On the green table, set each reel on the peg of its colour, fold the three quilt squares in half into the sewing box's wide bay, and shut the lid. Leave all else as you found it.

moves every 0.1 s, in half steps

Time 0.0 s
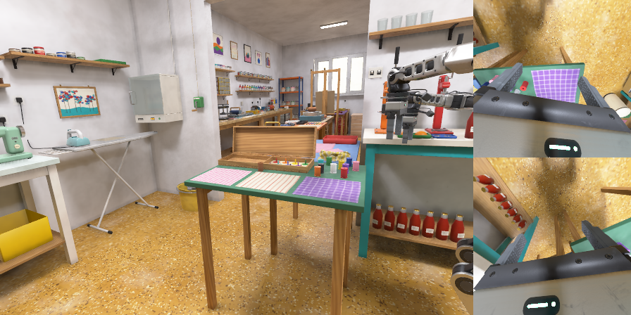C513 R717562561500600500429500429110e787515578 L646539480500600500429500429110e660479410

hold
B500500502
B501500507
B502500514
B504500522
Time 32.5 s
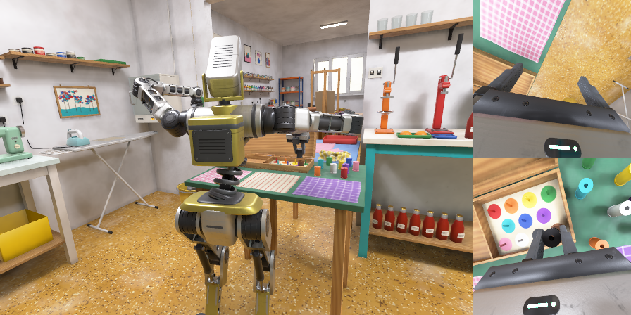C513 R581573578521591536586500449030e613528500 L445540597500600500403500526110e390478551

R444516530500492500500
R458528523502494499500
R478530513
R493524504501498502500
R500514500
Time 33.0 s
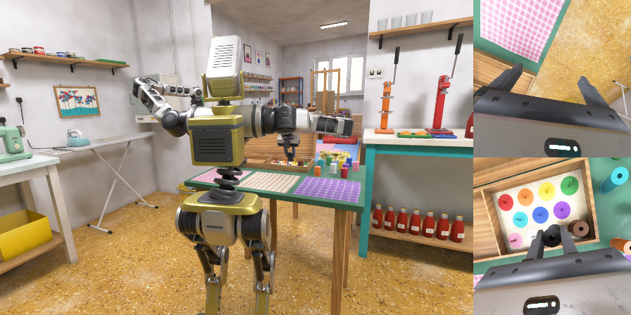C513 R572579583520590538588500453030e609532508 L444540597500600500403500526110e390478551

R500504500500500500500
R500500500
hold
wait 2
R500502500
R501506502
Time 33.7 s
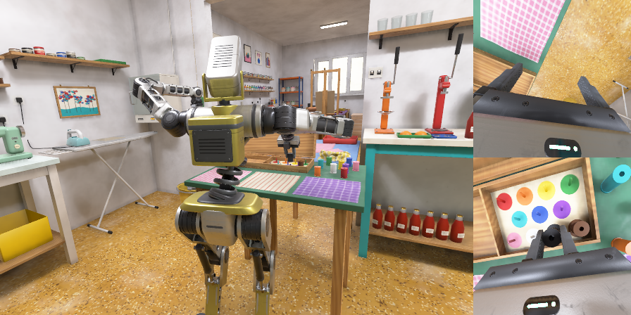C513 R572580583520590538588500453030e609532508 L445540597500600500403500526110e390478551

R501508502
R499508503
R498510501497502499500
R500510500e500496504
R500510500500500500500
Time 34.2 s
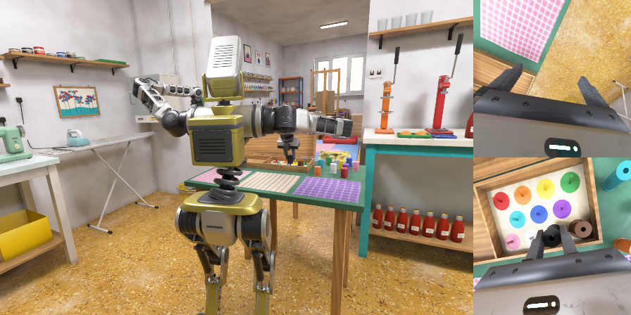C513 R572582583520591536588499452030e608533509 L444540597500600500403500526110e390479551

R500508500
R499510498
R500510500
R500510500
R500510500
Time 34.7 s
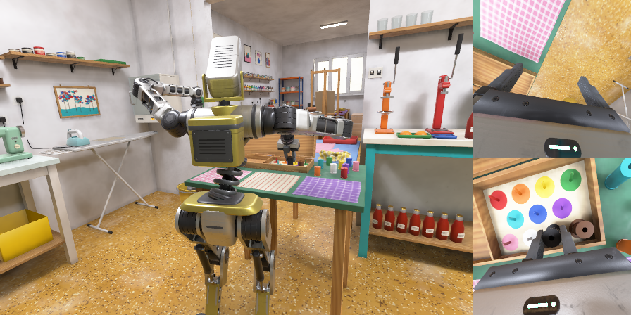C513 R572585583520591537588500453030e608533508 L445539597500600500403500526110e390479550

R500510500
R500510500
R500510500
R500510500
R500510500
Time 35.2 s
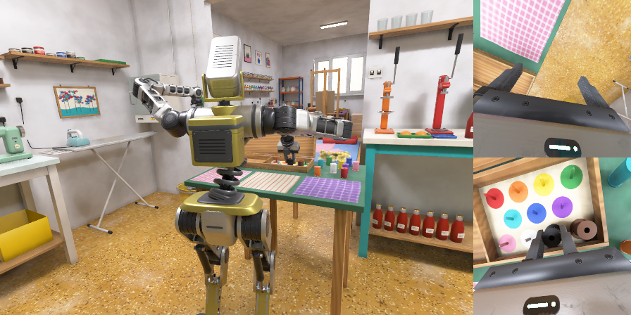C513 R572588583520591537588500452030e608535508 L445540597500600500403500526110e390479550

R500508500
R500508500
R500506500
R500504500
hold
